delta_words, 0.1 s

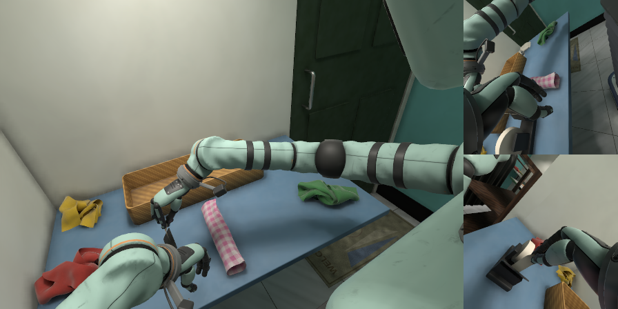R -199 449 392, -27 95 -15, -84 -31 -44, 0, tips 13 33 106, 17 42 105, 3 38 106. L -107 473 265, 0 100 -1, -43 0 -90, 20, tips 13 -23 104, 18 -56 105, 3 -55 105. Base. Camera 1370, -5 56 83, 100 8 0

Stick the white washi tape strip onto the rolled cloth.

R up 8t501520492i499488495m500494497 L right 0t500500500i500500500m500500500 B500500500
